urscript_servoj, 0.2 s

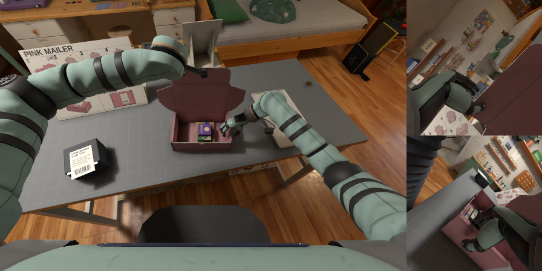R joints 34 30 -30 83 105 -89 -36, 453 -108 64, 0 11 -99, -1 99 11, 30, tips 13 17 105, 17 60 106, 3 61 105. L joints 73 40 -62 107 55 -101 109, 563 65 296, 38 1 -92, -92 -1 -38, 25, tips 13 -22 104, 18 -58 105, 4 -60 105. Torso joints 348. Base. Head 0 55. Camera 83 0 626, 54 0 -84, 0 -100 0
servoj([0.5975, 0.5259, -0.5278, 1.4513, 1.8343, -1.5476, -0.6226]) # right
rq_move(159) # right
set_thumb([0.013, 0.017, 0.105]) # right
set_index([0.017, 0.060, 0.106]) # right
set_middle([0.003, 0.061, 0.105]) # right
servoj([1.2744, 0.7053, -1.0790, 1.8612, 0.9604, -1.7698, 1.9068]) # left
rq_move(177) # left
set_thumb([0.013, -0.022, 0.104]) # left
set_index([0.018, -0.058, 0.105]) # left
set_middle([0.004, -0.060, 0.105]) # left
set_torso([0.348])
set_base([0.000, 0.000, 0.0000])
set_head([0.0017, 0.9586])

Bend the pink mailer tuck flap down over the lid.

servoj([0.5868, 0.5147, -0.5295, 1.4360, 1.8179, -1.5338, -0.6463]) # right
rq_move(183) # right
set_thumb([0.013, 0.022, 0.105]) # right
set_index([0.017, 0.057, 0.106]) # right
set_middle([0.003, 0.057, 0.105]) # right
servoj([1.2489, 0.6994, -1.0937, 1.8636, 0.9137, -1.7542, 1.9152]) # left
rq_move(196) # left
set_thumb([0.013, -0.025, 0.103]) # left
set_index([0.018, -0.056, 0.105]) # left
set_middle([0.004, -0.059, 0.105]) # left
set_base([0.000, 0.000, 0.0001])
